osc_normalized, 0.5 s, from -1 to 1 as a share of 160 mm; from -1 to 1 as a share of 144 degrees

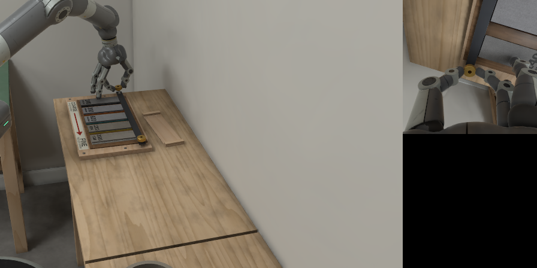R 395 621 68, 12 8 -99, -81 -58 -14, 24, tips 0 -25 175, 30 95 176, 0 22 178, -30 95 176. Base. Camera 870 -1307 911, -6 88 -47, 100 9 4

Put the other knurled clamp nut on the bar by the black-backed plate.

[0.009, 0.001, -0.036, 0.000, 0.000, 0.000, 0.89, 0.000, 0.000, 0.000, 0.000, 0.000, 0.000, 0.000, 0.000, 0.000, 0.000, 0.000, 0.000, 0.000, 0.000, 0.000]
